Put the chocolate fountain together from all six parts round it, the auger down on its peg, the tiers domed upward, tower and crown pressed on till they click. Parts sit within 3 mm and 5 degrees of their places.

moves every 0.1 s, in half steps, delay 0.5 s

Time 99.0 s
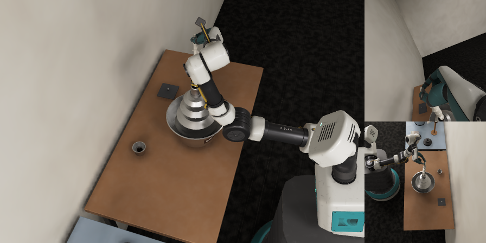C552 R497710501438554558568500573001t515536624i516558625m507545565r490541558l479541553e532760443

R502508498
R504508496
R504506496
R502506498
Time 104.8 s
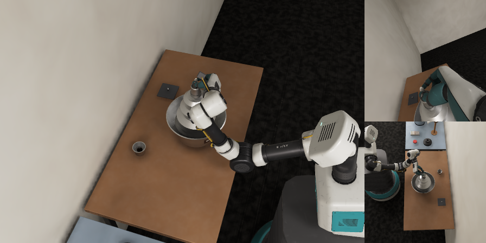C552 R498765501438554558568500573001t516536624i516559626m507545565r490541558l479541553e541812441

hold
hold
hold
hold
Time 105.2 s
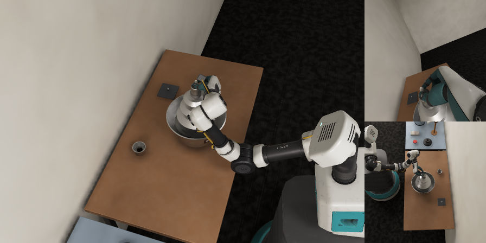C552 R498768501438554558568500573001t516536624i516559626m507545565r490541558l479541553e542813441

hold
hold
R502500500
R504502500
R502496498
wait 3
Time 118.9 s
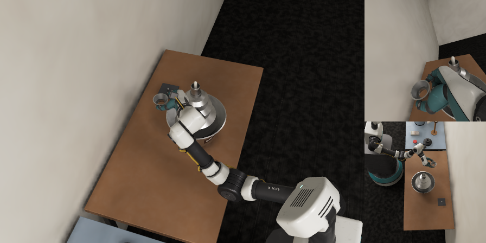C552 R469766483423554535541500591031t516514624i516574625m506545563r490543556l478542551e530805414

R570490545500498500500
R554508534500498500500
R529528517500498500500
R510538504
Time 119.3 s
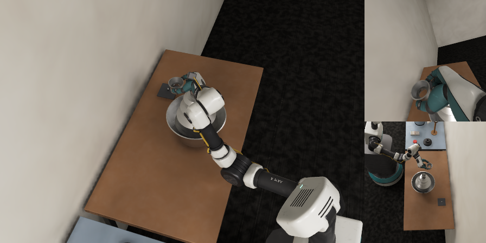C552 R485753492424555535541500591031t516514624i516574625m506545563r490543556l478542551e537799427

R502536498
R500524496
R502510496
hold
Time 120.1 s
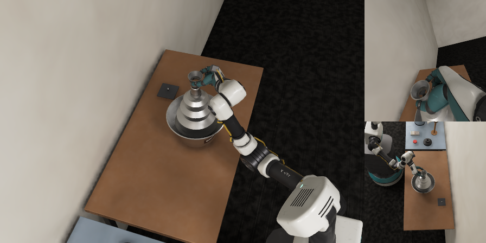C552 R499761501423554533539500592031t516514624i516574625m506545563r490543556l478542551e554807438

R502498496
R502502496
R502506496500500502500t501524496
R502506496
R500506496
R500506496
R500506496
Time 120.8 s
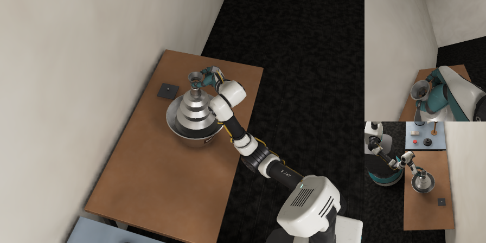C552 R499762501423554533539500592031t516514624i516574625m506545563r490543556l478542551e555808438

R502504498
R502506498
R502506498
R502504496
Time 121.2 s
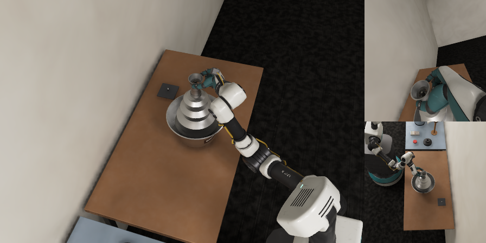C552 R499764501422554533539500592031t515514624i516574625m506545563r490543556l478542551e556810438

hold
hold
hold
R502496498t501512499i501489498
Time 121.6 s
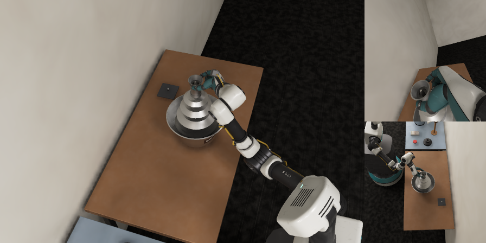C552 R499766501422554533539500592031t515514624i516574625m506545563r490543556l478542551e558811438

Rt499500500i500499500
Rt500498500i500502500
Rt500496500i500504500
Rt500495500i500508500m500499503r500499502l500499501
Rt500497500m500499506r501497503l501498505
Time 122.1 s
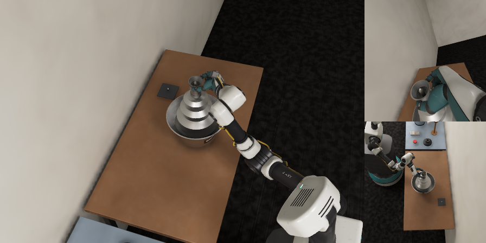C552 R499767501422554533539500592031t515513625i516574625m506545563r490543556l478542551e558811438

Rt500501500i500504500r500499505l500499503
Rm500500506r500499503l501498506
R510490494m500500506r500501505
R527478485r500499505
R539468480r500499505
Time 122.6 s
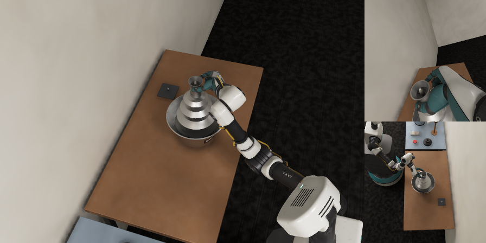C552 R499767501422554533539500592039t515509625i515581626m506544564r490542557l478541551e558811438

R543460480l500500502
R539460482
R529466485
R518476489
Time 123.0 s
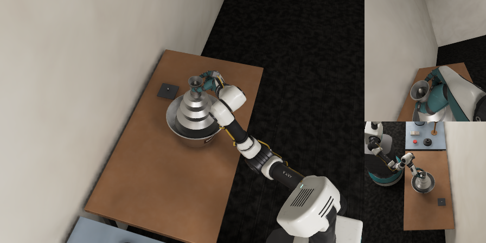C552 R500766501423554533539500592038t515510625i515583626m506544572r490541562l478539558e560811439

R508486494
hold
hold
hold
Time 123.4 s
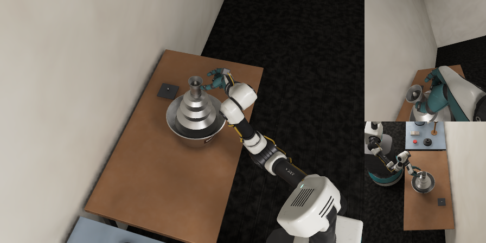C552 R509759497422554533539500592038t515510625i515583626m506544574r490540566l478539560e563807443

Rt516507501i500510499m500500505r500500501
Rt543530493i503531493m498510532r500500517l500500504
R502496496t554554477i507547483m497553551r496527548l497508529
Rt538570460i508544478m498598531r493579547l487543544
Rt503569454i508529480m500599497r493599518l481574527
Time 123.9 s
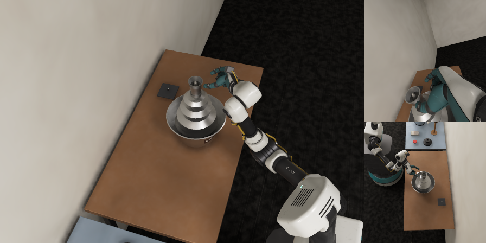C552 R510757496422554533539500592038t515510625i515583626m506544574r490540566l478539560e563806444

Ri505515487r496577488l481572501
Rt484522486i503508492m501522483r499533482l493543485
Rt490506498m500506494r500510491l500514490
R500496498500500498500t495502500i501502498r500507493l502508492
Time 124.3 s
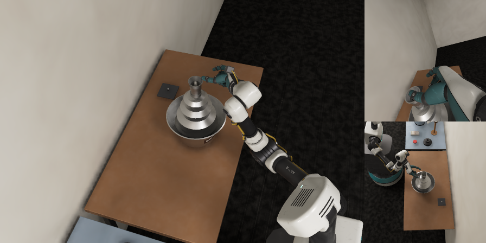C552 R510757496422554533539500592034t564546614i520620616m503569619r489548600l480541577e564806444

R496500498503496488500
R492504498507494478500l500504496
R484508501509494472500
R476510503508492466500
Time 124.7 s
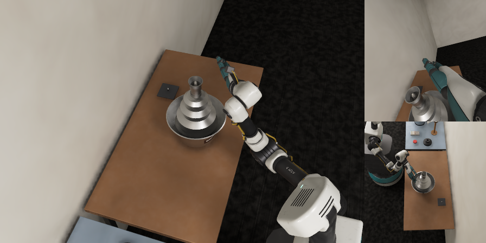C552 R511757496422554533539500592030t559602574i526642598m504652603r482639603l459616591e564806444

R470510505508490464500
R466512508510490463500
R462516510510492463500
R460516510510492463500
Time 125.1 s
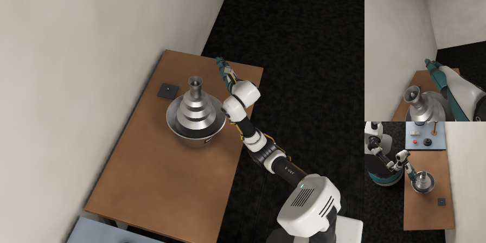C552 R509759497428561533536493593029t555604574i527644597m504653602r482645597l460623585e558806441

R461518512510492463500
R463522512510492463500
R465524512510490463500
R468528509510490465500
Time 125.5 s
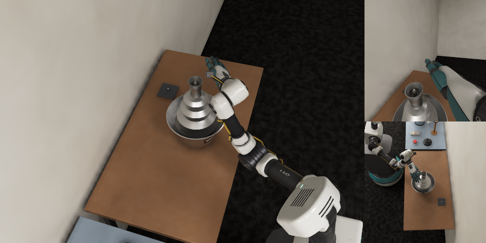C552 R503763499445577533525478594029t555604574i527644597m504653602r482645597l460623585e547803435

R474532509510492465500
R480536509510492465500
R488536507508492468500
R496532504507494474500
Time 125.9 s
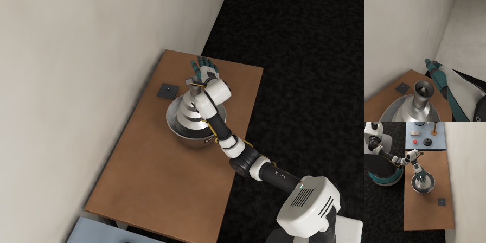C552 R495768502466587535511467594029t555604574i527644597m504653602r482645597l460623585e540800430

R500516500505496486500
hold
hold
hold
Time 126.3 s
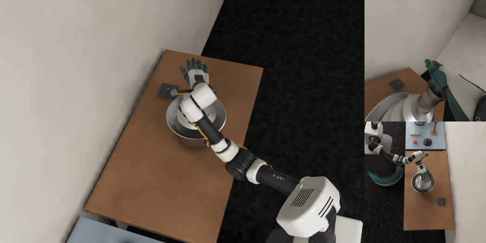C552 R490776505488591540495459591029t555604574i527644597m504653602r482645597l460623585e537802426

hold
R502502498
R502506498
R502508498
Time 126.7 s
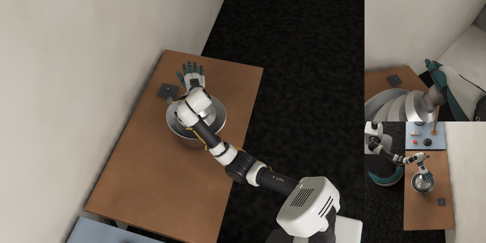C552 R490780506495591542489457590029t555604574i527644597m504653602r482645597l460623585e538803426

R500506496
R500508496
R502508496
R502496498
hold
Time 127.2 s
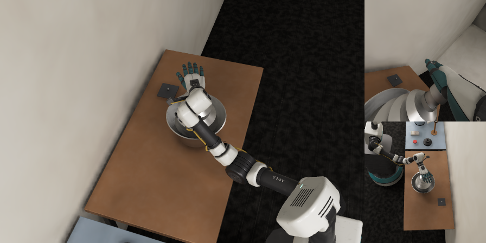C552 R491782506495591542489457590029t555604574i527644597m504653602r482645597l460623585e538804426

hold
hold
hold
hold
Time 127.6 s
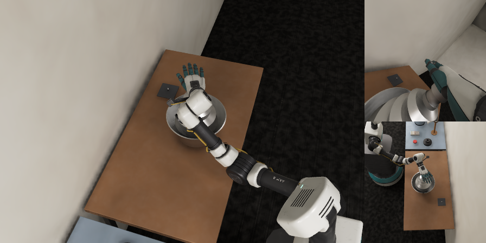C552 R491782505495591542489458590029t555604574i527644597m504653602r482645597l460623585e538805426

R500506498
R500516498
R502516498
hold
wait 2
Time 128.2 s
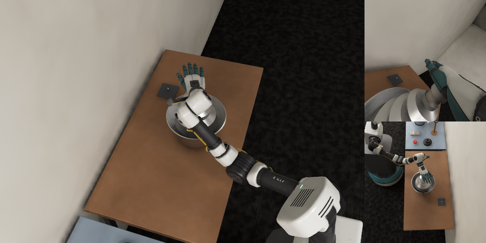C552 R490782506495591542489458590029t555604574i527644597m504653602r482645597l460623585e539805426

R498520500
R496526502
R496532502
R494536504m500500499
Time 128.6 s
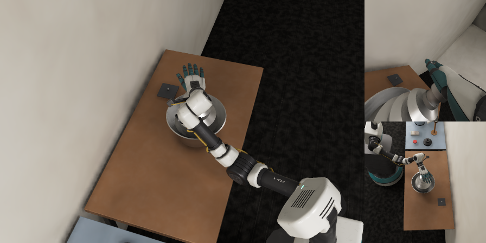C552 R491783505495591542489458590029t555604574i527644597m504653602r482645597l460623585e539805426

hold
Rr500499501
hold
hold
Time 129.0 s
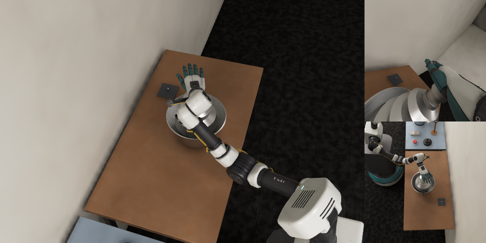C552 R491783506495590543489457590029t555604574i527644597m504653602r482645597l460623585e539805426

R498516500
R502496498
R502474498
R502454494r500501500
R505430482
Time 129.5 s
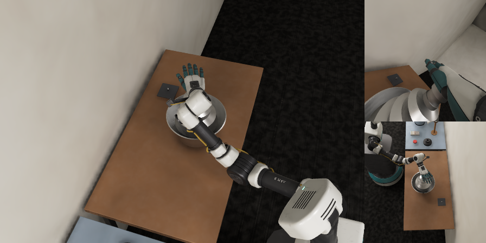C552 R490783506495590542489457590029t555604574i527644597m504653602r483644598l460623585e539805426

R507420472
R508424462r500500499
R508438450r500499500
R509454438r500500499
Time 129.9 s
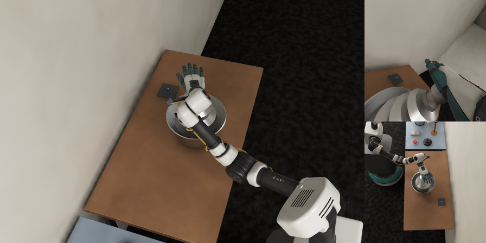C552 R490781506496591541489458590029t555604574i527644597m504653602r483644598l460623585e537802426

R511468429
R507482442
R504492460
R503496482
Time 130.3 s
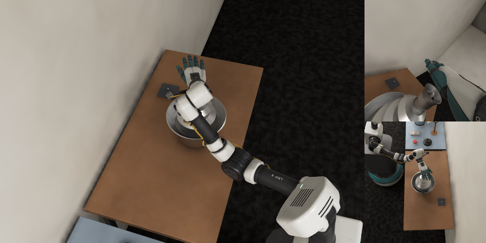C552 R491766500495590542489457590029t555604574i527644597m504653601r483645598l460623585e532794423

R502498494
hold
hold
hold
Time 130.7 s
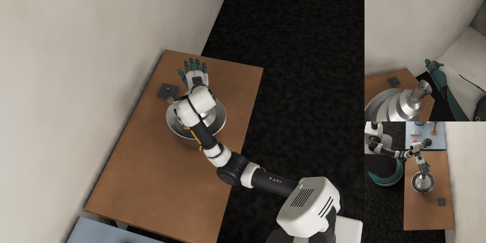C552 R493760487495590543489457590029t555604574i527644597m504653601r482645597l460623585e528795418

R522492509500504500500
R545486526500510500500
R566480541500516500500
R578476550500520500500
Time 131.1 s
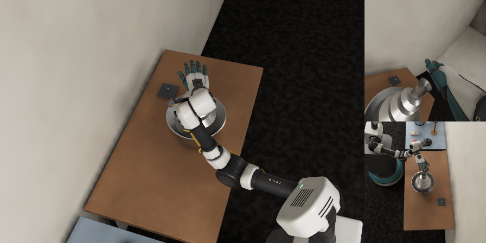C552 R493760486495591542489457590029t555604574i527644597m504653601r482645597l460623585e528795417

R587476554500522500500
R587476554500520500500
R578476548502518500500
R564480539502516500500
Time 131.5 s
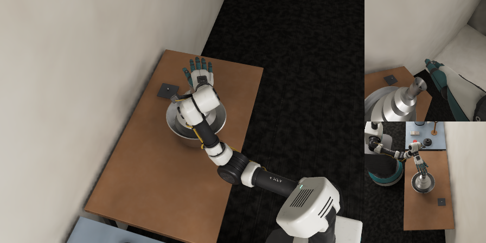C552 R501758491498591542495458590029t555604574i527644597m504653601r482645597l460623585e531793423

R537488520
R512494503500504500500
hold
hold
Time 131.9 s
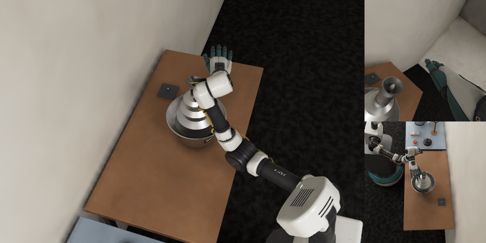C552 R520754503504591542509458590029t555604574i527644597m504653601r482645597l460623585e540790434

hold
R502496498
hold
hold
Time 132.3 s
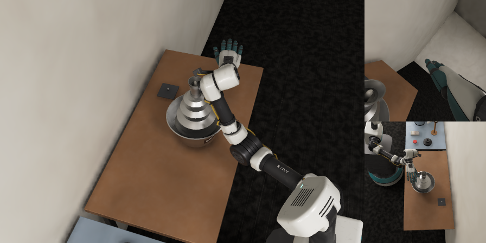C552 R524753506506591542513458590029t555604574i527644597m504653601r482645597l460623585e542789436

hold
hold
hold
hold
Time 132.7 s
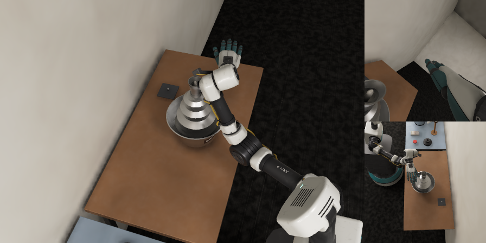C552 R524753506506591542513458590029t555604574i527644597m504653601r482645597l460623585e542789436

hold
hold
hold
hold
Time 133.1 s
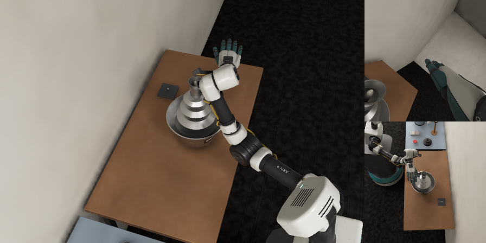C552 R524753506506591542513458590029t555604574i527644597m504653601r482645597l460623585e542789436

done
